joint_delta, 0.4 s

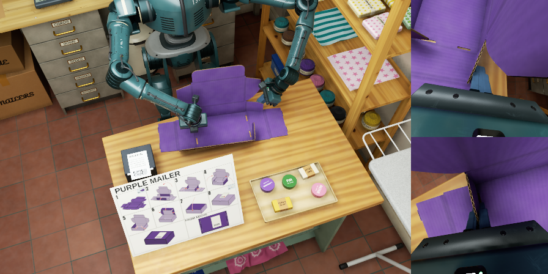R joints 89 16 -116 76 116 -73 -118, 438 -60 897, -34 7 -94, 19 98 1, 3. L joints 87 60 -113 97 123 -55 -81, 419 227 909, -12 -55 -83, -99 16 3, 0. Torso joints 454. Base. Camera 1464 -265 2442, -52 13 -84, 29 96 -3

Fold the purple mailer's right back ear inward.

R495499494501492510503497 L526328477320545366533501 T497 B500500500
